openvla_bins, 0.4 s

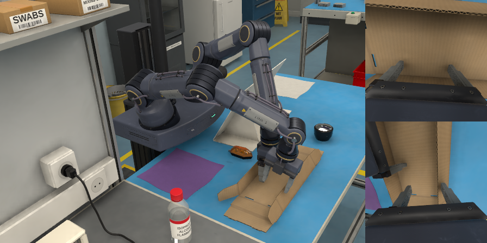R 318 210 1303, -11 81 58, 80 42 -43, 71. L 326 185 1444, 8 88 47, -61 42 -68, 109. Base. Camera 880, -8 -88 -47

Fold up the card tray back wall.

123 132 135 128 128 128 163 128 128 128 128 128 128 255 128 128 128
